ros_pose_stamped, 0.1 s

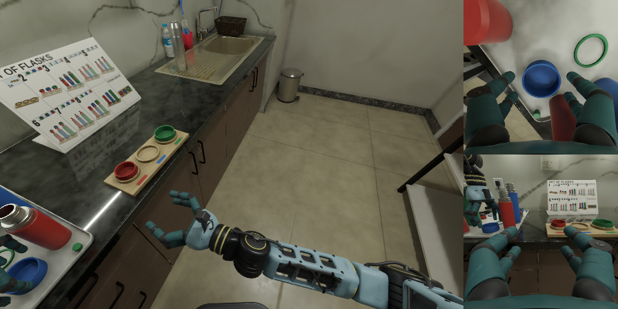R 339 153 937, 43 90 0, 90 -43 0, 69, tips 19 -42 131, 19 43 132, -19 42 131, -19 -43 132. L 229 464 902, 0 0 -100, 76 65 0, 77, tips 19 47 131, 19 -47 131, -19 -47 131, -19 48 131. Base. Camera 130 -1 1368, 68 -2 -73, -3 -100 0
right_pose: {position: {x: 0.3394, y: 0.1530, z: 0.9373}, orientation: {x: -0.597, y: -0.377, z: -0.600, w: 0.377}}
right_gripper: {position: 0.0689}
right_thumb: {thumb_x: 0.0186, thumb_y: -0.0424, thumb_z: 0.1312}
right_index: {index_x: 0.0186, index_y: 0.0427, index_z: 0.1316}
right_middle: {middle_x: -0.0186, middle_y: 0.0421, middle_z: 0.1314}
right_ring: {ring_x: -0.0186, ring_y: -0.0427, ring_z: 0.1316}
left_pose: {position: {x: 0.2291, y: 0.4638, z: 0.9020}, orientation: {x: -0.417, y: -0.909, z: 0.000, w: 0.001}}
left_gripper: {position: 0.0775}
left_thumb: {thumb_x: 0.0191, thumb_y: 0.0467, thumb_z: 0.1312}
left_index: {index_x: 0.0186, index_y: -0.0470, index_z: 0.1312}
left_middle: {middle_x: -0.0186, middle_y: -0.0469, middle_z: 0.1311}
left_ring: {ring_x: -0.0186, ring_y: 0.0477, ring_z: 0.1314}
base: {forward: 0.0000, left: 0.0000, turn_left: 0.000}

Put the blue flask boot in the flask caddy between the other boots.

right_pose: {position: {x: 0.3397, y: 0.1532, z: 0.9372}, orientation: {x: -0.597, y: -0.377, z: -0.600, w: 0.377}}
right_gripper: {position: 0.0688}
right_thumb: {thumb_x: 0.0186, thumb_y: -0.0422, thumb_z: 0.1312}
right_index: {index_x: 0.0186, index_y: 0.0429, index_z: 0.1316}
right_middle: {middle_x: -0.0186, middle_y: 0.0430, middle_z: 0.1316}
right_ring: {ring_x: -0.0186, ring_y: -0.0429, ring_z: 0.1316}
left_pose: {position: {x: 0.2306, y: 0.4643, z: 0.8840}, orientation: {x: -0.416, y: -0.909, z: 0.000, w: 0.001}}
left_gripper: {position: 0.0704}
left_thumb: {thumb_x: 0.0191, thumb_y: 0.0421, thumb_z: 0.1312}
left_index: {index_x: 0.0186, index_y: -0.0422, index_z: 0.1312}
left_middle: {middle_x: -0.0186, middle_y: -0.0419, middle_z: 0.1311}
left_ring: {ring_x: -0.0186, ring_y: 0.0438, ring_z: 0.1314}
base: {forward: 0.0001, left: 0.0000, turn_left: 0.000}
